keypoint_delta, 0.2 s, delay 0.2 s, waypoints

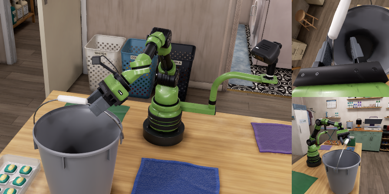R -125 595 983, -74 58 -34, -31 15 94, 44. Camera 959, 2 49 87, 100 -5 0

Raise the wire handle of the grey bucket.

R441476538540501468569543436
